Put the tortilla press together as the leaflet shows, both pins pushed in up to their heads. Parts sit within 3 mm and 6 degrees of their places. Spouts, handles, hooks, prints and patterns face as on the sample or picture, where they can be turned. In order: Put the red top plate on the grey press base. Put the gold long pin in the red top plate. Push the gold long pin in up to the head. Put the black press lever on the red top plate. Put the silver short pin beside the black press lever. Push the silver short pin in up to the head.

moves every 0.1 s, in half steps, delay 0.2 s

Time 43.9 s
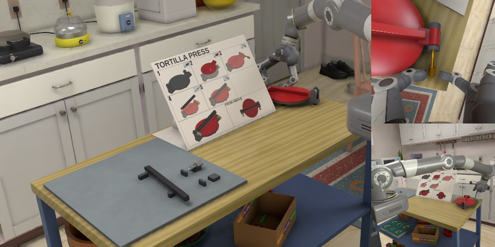C523 R575679739465592484420479557026t500474658i530623658m500523660r470623659e617591656

R504480501t500487504i500503497m500517509r500505496
R506466501t500482513m500524518r500505496
R507454495t500474517m500522515r500503497
R503456491504490499500t500472513m500524508r500500499
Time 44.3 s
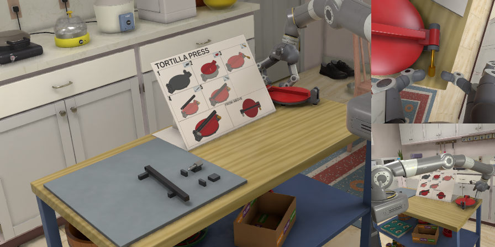C523 R576677739465592484420479557039t500469659i530623659m500531662r470622659e618590656

R498468488509472494500t500471506m500523502r500501499
R494482487511458492500m500517501r500503497
R491488485513454492500t500485499r500503497
R493488485515454493500r500504497
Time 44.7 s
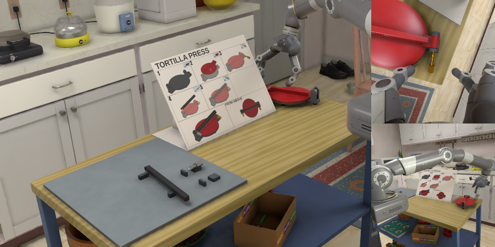C523 R576669738468593485415478548099t500439676i530622659m500562678r470621660e617581654

R493488483515452495500t500499500r500504496
R491492483515452495500t500502500r500503497
R491496483518452497500r500501499
R491498483518452499500
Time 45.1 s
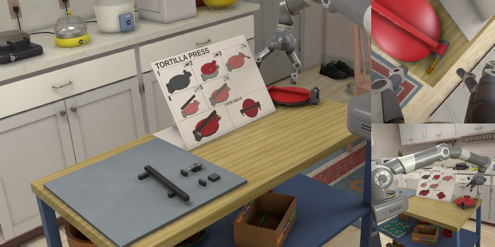C523 R575666734478596485403479512121t500426676i530622659m500570678r470624658e613575651

R489502484516454501500
R492508487515454504500
R492514491515454506500
R495514495515454506500
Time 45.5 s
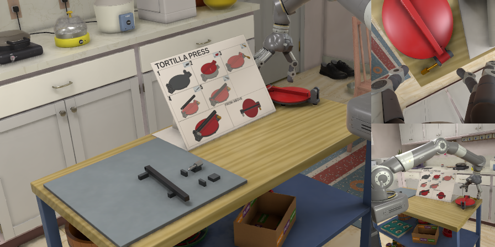C523 R573666731483598491406481473119t500427676i530622659m500570678r470625657e611565648

R493516495515452508500
R495516497514452510500e516490499
R498518498514454510500
R496520499512462508500
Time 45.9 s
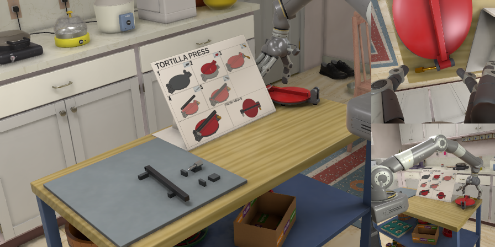C523 R571670729481598496423482439119t500427676i530622659m500570678r470625657e614561647

R494522499505476507500
R496518499503490504500
R498508500500498502500
hold
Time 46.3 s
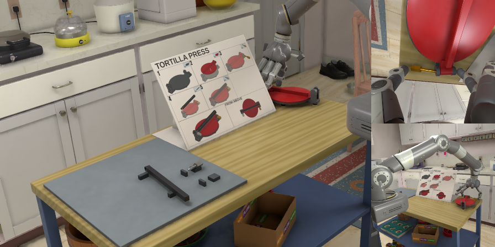C523 R570674729475597497445484418119t500427676i530622659m500570678r470625657e618562648

R500504500
hold
Rt500505501i500503498m500496500
R498504500
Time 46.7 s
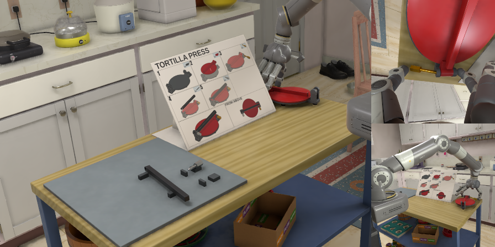C523 R570674729475597498446484418119t500427676i530622659m500570678r470625657e618562648

R498506498498498500500t500505500m500495500
Rt500504500m500495500
R498504498t500504500
Rt500504500m500501500
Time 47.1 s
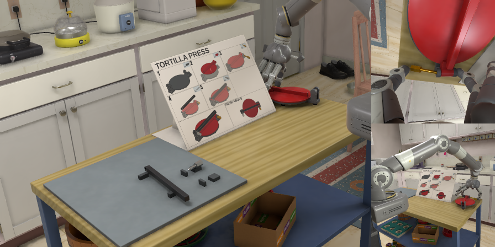C523 R570675729476597498446485417113t500429676i530624657m500566678r470625657e618562648

R500502498498502500500t500505500m500501500
R499500496502504500500t500501500m500497500
R499498496504504497500t500504501i500497502m500490500r500497503
R501494496507504495500t500509501i500493506m500484500r500493506
R501492496509504494500t500513501i500492506m500481500r500493506
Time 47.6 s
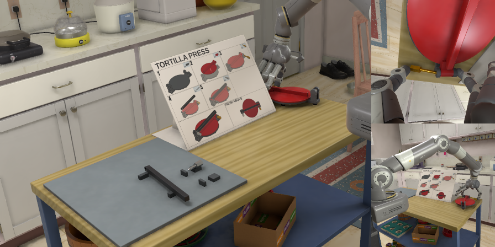C523 R570675729476597499445486417111t500431675i530625657m500566678r470625657e617561648

R501490496509504494500t500512501i500492506r500492506
R502492498509504494500t500501500i500506495m500502500r500505495
R504494501507504495500i500507495r500507494
R504496501i500507495m500506499
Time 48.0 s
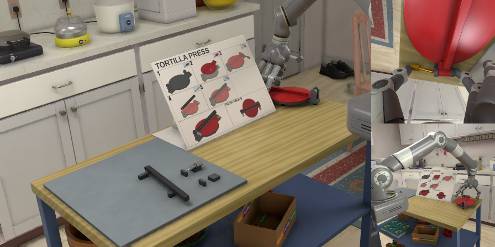C523 R569674728480598506443493418098t500437676i530616663m500559678r470618663e615556644

Ri500503498
Rm500501500
Rm500499500
hold
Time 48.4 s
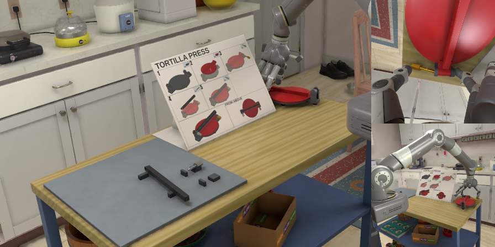C523 R570673728482598510441498419105t500435676i530625657m500564678r470625657e614554643

R500500500498500498500t500492500m500507500
R498502502492498499500t500491500
R499506506488496500500
R501508506486496500500
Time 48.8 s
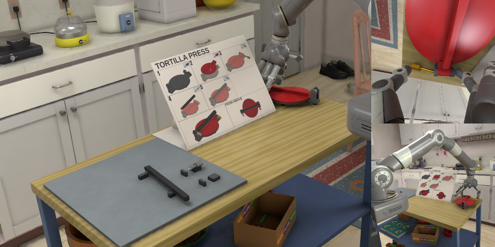C523 R570673728483598508441497419111t500432676i530624658m500567678r470625657e613554643

R499506506486496500500
R499506504486496500500
R499508504486496500500
R499506506488498500500
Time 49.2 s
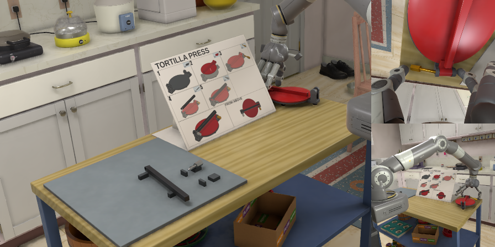C523 R570674729483598497444488418120t500427676i530624658m500570678r470625657e613562647

R498506502490498500500
hold
hold
hold
